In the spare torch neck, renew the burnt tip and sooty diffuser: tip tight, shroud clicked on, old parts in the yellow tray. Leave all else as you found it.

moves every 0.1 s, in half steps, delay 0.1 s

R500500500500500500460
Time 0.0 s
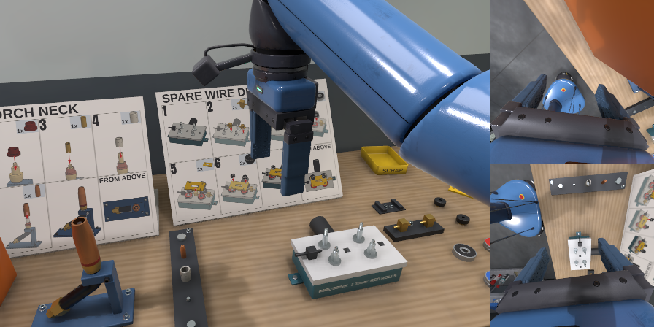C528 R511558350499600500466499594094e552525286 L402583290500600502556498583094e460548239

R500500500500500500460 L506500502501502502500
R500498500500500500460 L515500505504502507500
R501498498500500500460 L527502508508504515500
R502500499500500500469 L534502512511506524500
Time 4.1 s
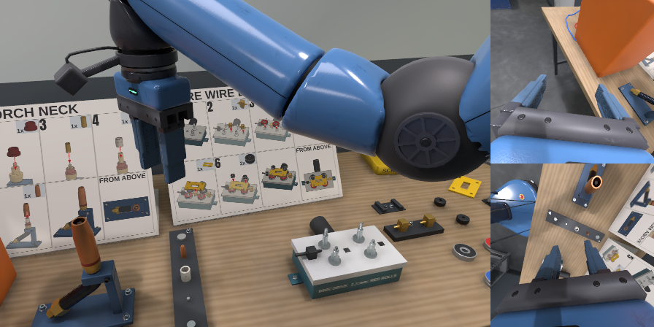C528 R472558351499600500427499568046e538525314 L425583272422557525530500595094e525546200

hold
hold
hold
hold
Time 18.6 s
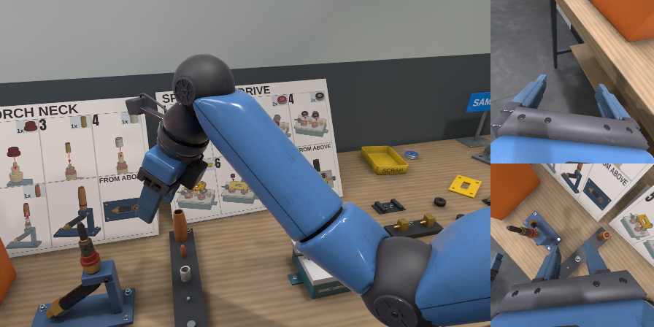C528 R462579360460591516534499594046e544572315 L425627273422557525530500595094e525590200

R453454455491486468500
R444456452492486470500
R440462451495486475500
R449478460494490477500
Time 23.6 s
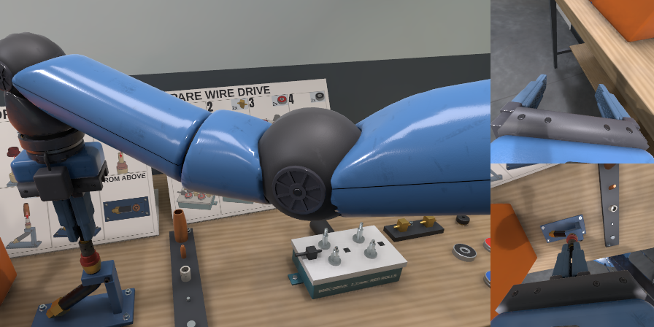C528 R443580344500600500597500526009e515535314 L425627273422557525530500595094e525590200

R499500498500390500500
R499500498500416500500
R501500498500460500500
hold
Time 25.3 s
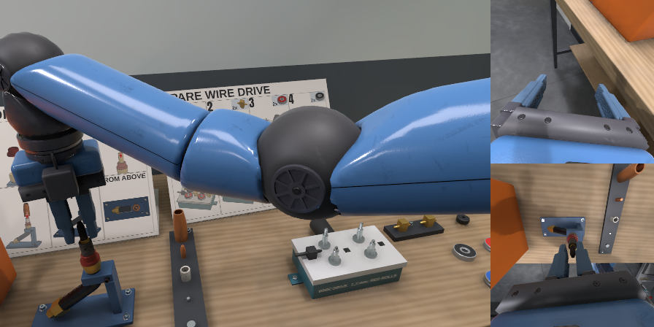C528 R442580344500600500595500530019e515535314 L425627273422557525530500595094e525590200

R500498500500610500500
R500498500500610500500
R500498500502610501500
R502500501502610501500
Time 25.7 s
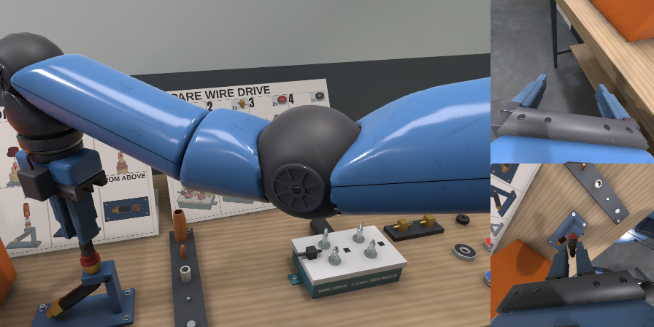C528 R442579344500600500581500441019e515535314 L425627273422557525530500595094e525590200

R502500501500610500500
R500500500500610500500
R500500500500610500500
R500500500500610500500
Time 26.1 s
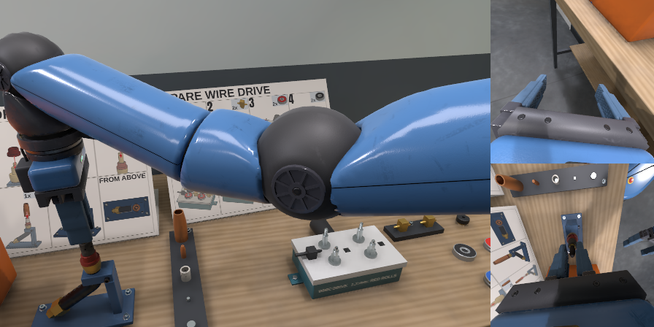C528 R442580344500600501510500401019e515535314 L425627273422557525530500595094e525590200

R500498500500610500500
R500498500500610500500
R500500500500610500500
R500500500501610502500
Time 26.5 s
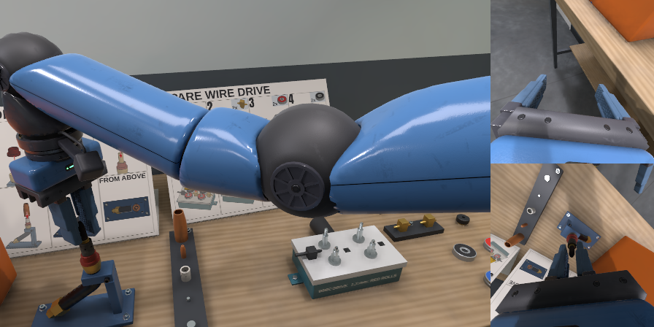C528 R442580344501600500441501419019e515534314 L425627273422557525530500595094e525590200

R500498500502610501500
R501500498500608500500
R500498500499608502500
R500500500500610500500
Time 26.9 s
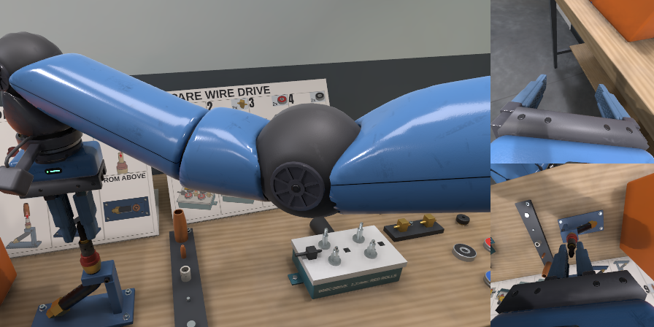C528 R442580344500600500400501499019e515535314 L425627273422557525530500595094e525590200

R500500500500610500500
R500500500500610500500
R502500501500586500500
R500498500500540500500
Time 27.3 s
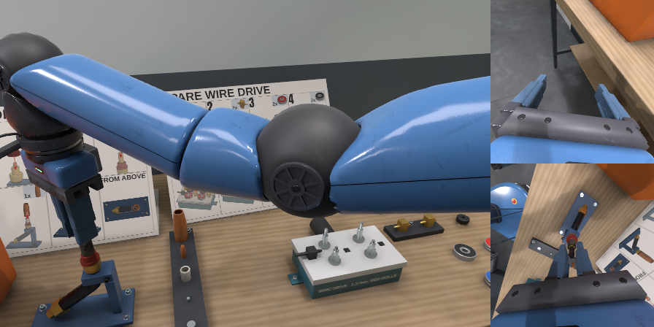C528 R442580344501600500425501566019e515534314 L425627273422557525530500595094e525590200

hold
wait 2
R500500500500500500482
hold
hold
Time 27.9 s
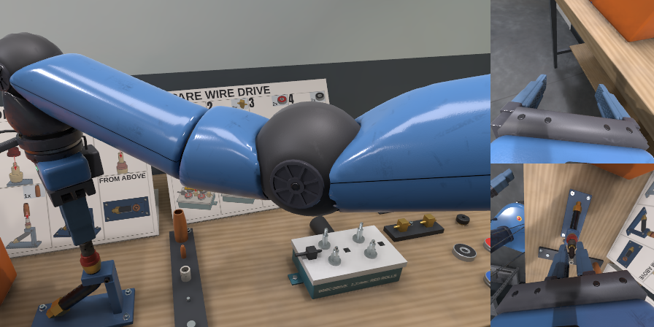C528 R442580344501600500438501579019e515534314 L425627273422557525530500595094e525590200

hold
hold
hold
hold
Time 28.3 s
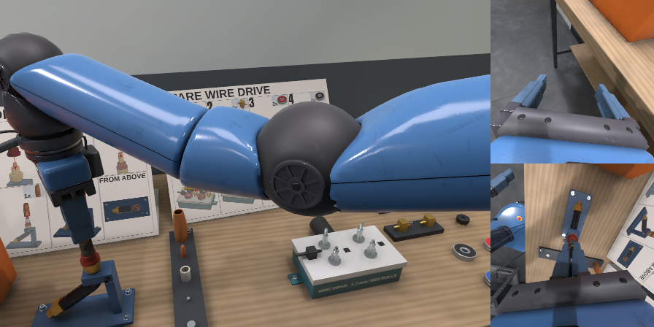C528 R442580344501600500438501579009e515534314 L425627273422557525530500595094e525590200

hold
R499498502500476500500
R499498502499432502500
R499498502499400502500
R499498502500390500500
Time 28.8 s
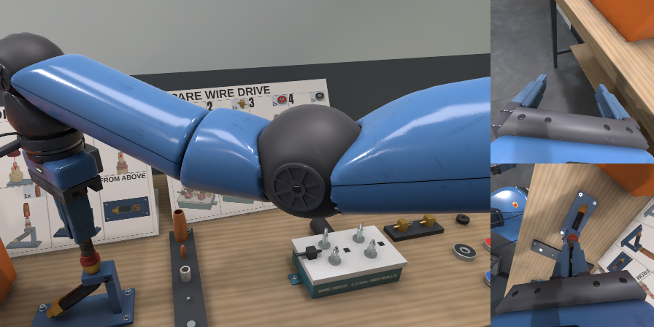C528 R442580344500600500416500554009e515534314 L425627273422557525530500595094e525590200

R499498502500390500500
R499498502500388500500
R499498502500388500500
R498498501500388500500
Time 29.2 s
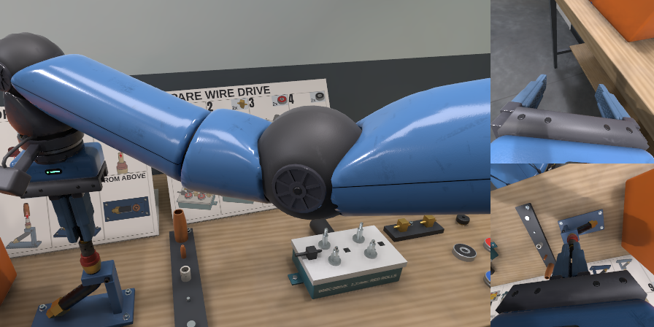C528 R443580343501600500407501464009e515535314 L425627273422557525530500595094e525590200

R498498501500390500500
R498498501500390500500
R498498501500388500500
R498498501500388500500
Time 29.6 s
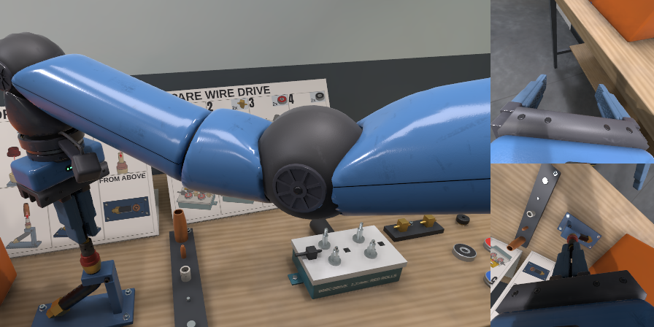C528 R443580344501600500464500407009e515535314 L425626273422557525530500595094e525590200

R496498501499388502500
R496498501499388502500
R496498501502388501500
R496498499502390501500
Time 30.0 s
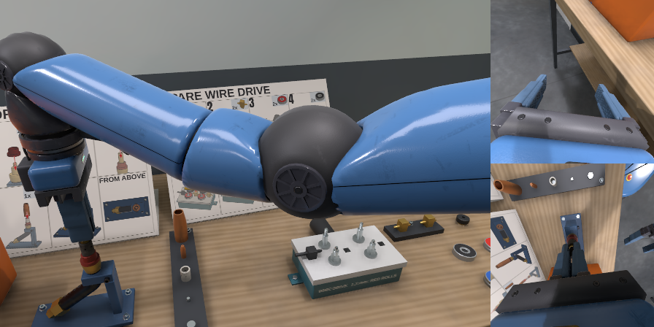C528 R443580344501600500536500407009e515535314 L425626273422557525530500595094e525590200

R496498499499390502500
R496498499499388502500
R496498499500388500500
R497498497500390500500
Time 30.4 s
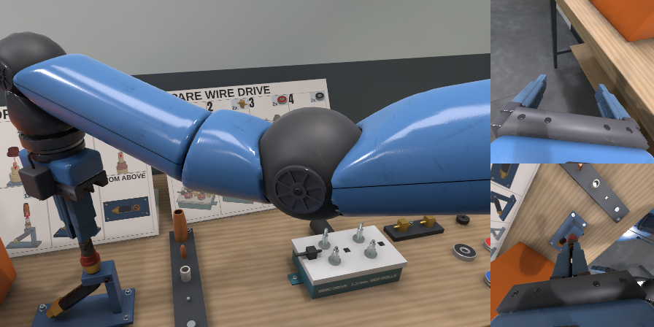C528 R443580344500600500593500464009e515535314 L425627273422557525530500595094e525590200

R499498498499388502500
R499498498499388502500
R499498498500390500500
R499498498500390500500
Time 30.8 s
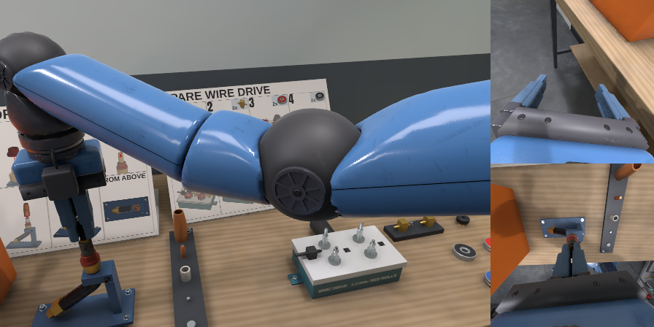C528 R442579344500600500589500546009e515535314 L425627273422557525530500595094e525590200

R499498498500414500500
R501498498500458500500
hold
hold
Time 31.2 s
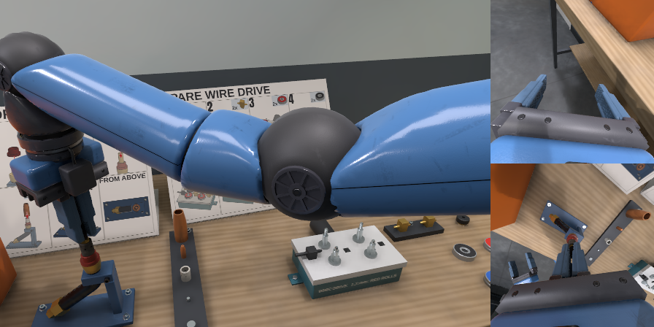C528 R442579344500600500556500583009e515535314 L425627273422557525530500595094e525590200

hold
hold
R501498498500500500514
R501498498500500500509
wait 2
R500500500
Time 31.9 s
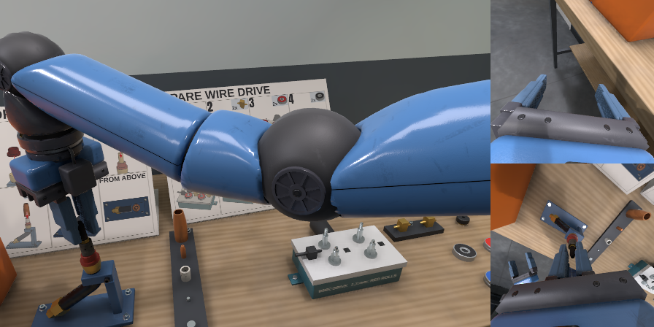C528 R442579344500600500556500583023e515535314 L425627273422557525530500595094e525590200

hold
R499500502500526500500
R500500500500570500500
R500498500500600500500
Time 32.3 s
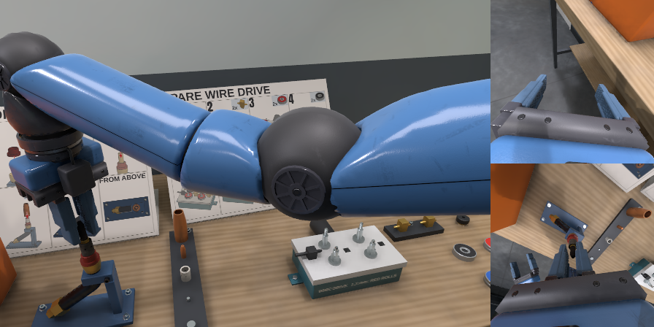C528 R442579344500600500563500578018e515535314 L425627273422557525530500595094e525590200

R500498500500608500500
R502498501500610500500
R502500501500610500500
R500500500500610500500
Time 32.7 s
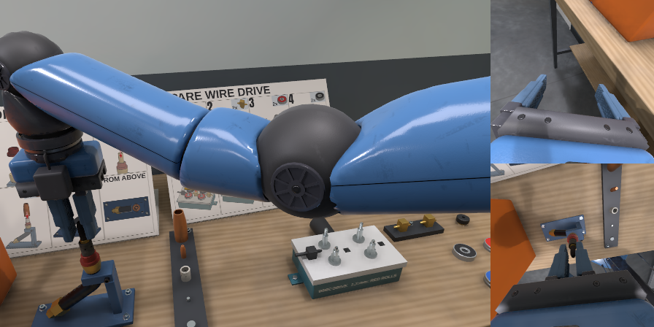C528 R442579344500600500599500510018e515535314 L425627273422557525530500595094e525590200

R500500500500610500500
R500498500500610500500
R501500498500610500500
R501500498502610501500
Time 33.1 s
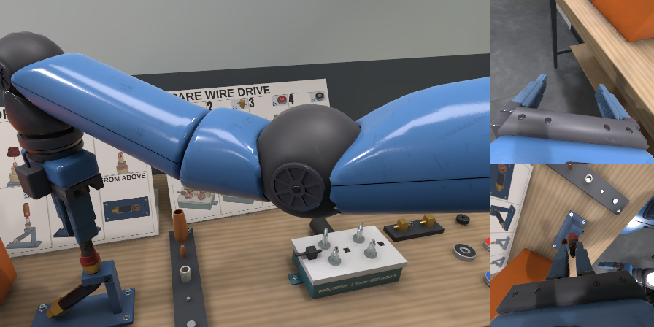C528 R442579344500600500574500433018e515534314 L425627273422557525530500595094e525590200

R500500500502610501500
R500498500500610500500
R502498501500610500500
R502500501500610500500
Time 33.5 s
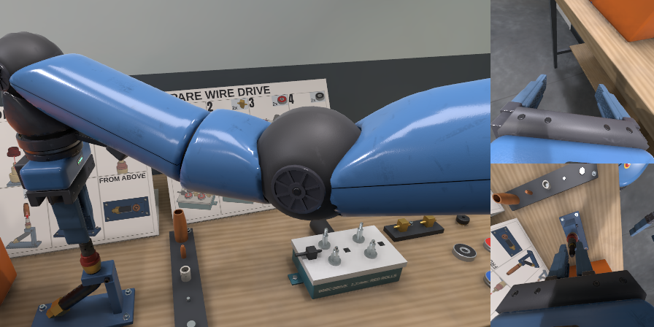C528 R442579344500600501500501400018e515535314 L425627273422557525530500595094e525590200

R500500500500608500500
R500498500499610502500
R500498500499610502500
R500500500500610500500
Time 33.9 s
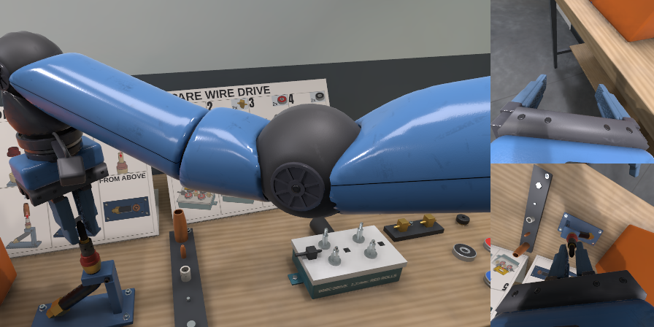C528 R442579344500600500426500433018e515535314 L425627273422557525530500595094e525590200

R501500498500610500500
R501500498500610500500
R500500500500608500500
R500498500500608500500
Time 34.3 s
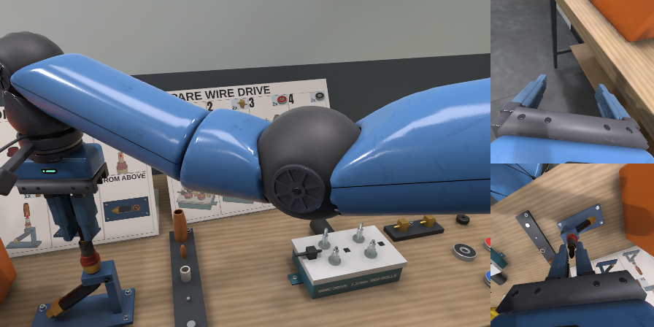C528 R442579344501600500402501520018e515534314 L425627273422557525530500595094e525590200

R500498500500610500500
R500500500500586500500
R502500501500542500500
hold
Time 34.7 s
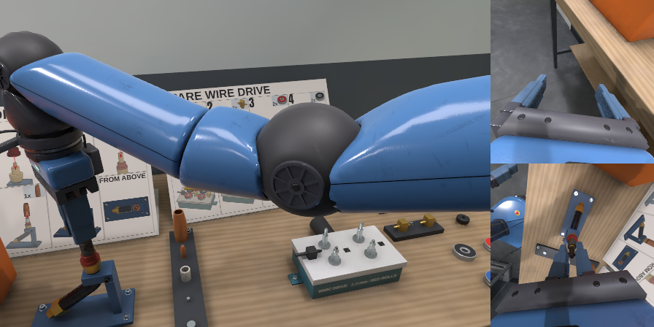C528 R442579344501600500435501576018e515534314 L425627273422557525530500595094e525590200

hold
hold
R500500500500498500482
hold
hold
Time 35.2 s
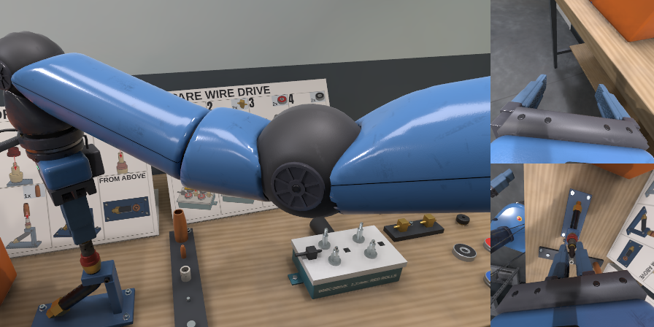C528 R442579344501600500438501579018e515534314 L425627273422557525530500595094e525590200

hold
hold
hold
R500498500500476500500
R500498500500432500500
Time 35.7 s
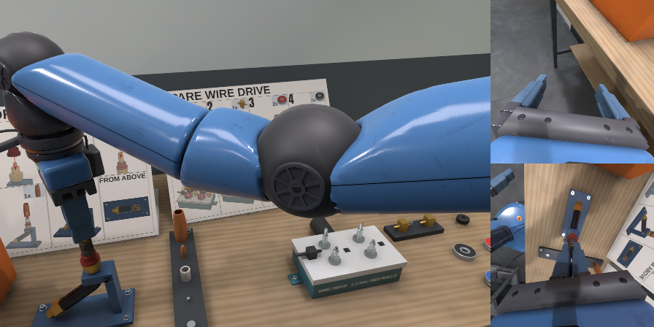C528 R443579344501600500438501579009e515534314 L425627273422557525530500595094e525590200

R500498500500400500500
R500498500500392500500
R500498500500392500500
R500498500500390500500
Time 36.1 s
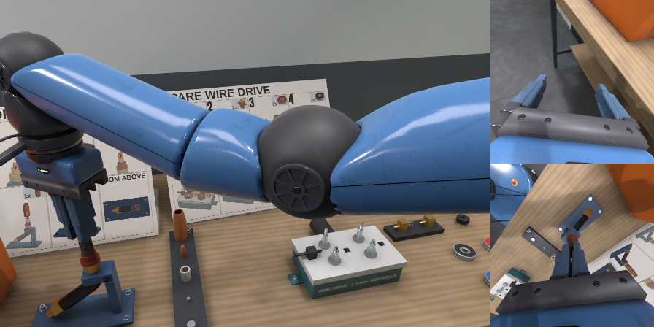C528 R443579344501600500403501525009e515535314 L425627273422557525530500595094e525590200

R500498500500390500500
R500498500500390500500
R498498499500390500500
R498498499500390500500
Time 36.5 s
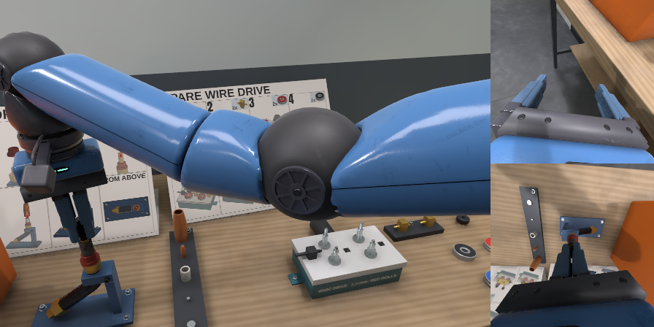C528 R443579344500600500416501445009e515535314 L425627273422557525530500595094e525590200

R498498499500390500500
R498498499500388500500
R498498499500388500500
R498498499500390500500
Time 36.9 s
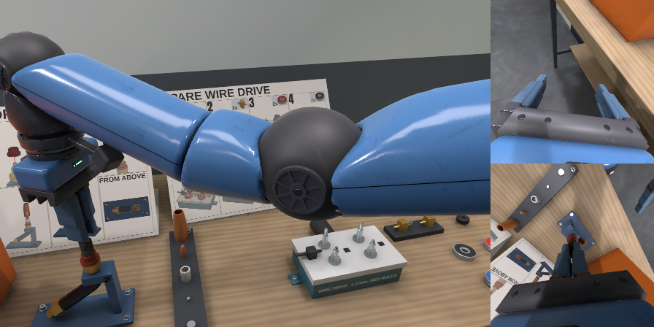C528 R443579344500600500485500401009e515535314 L425627273422557525530500595094e525590200

R498498499500390500500
R498498499500390500500
R498498499500392500500
R498498499500390500500
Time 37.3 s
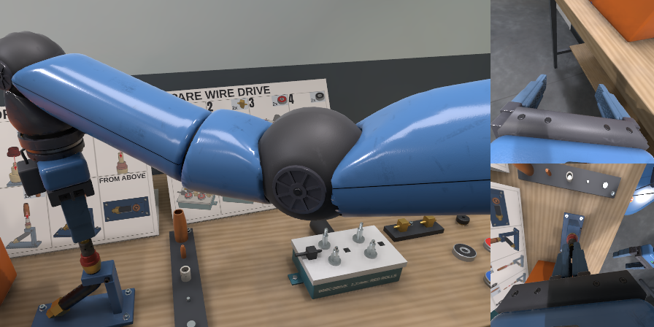C528 R443579344500600500564500423009e515535314 L425627273422557525530500595094e525590200

R498498499500390500500
R498498499500390500500
R498498499500390500500
R498498499500390500500
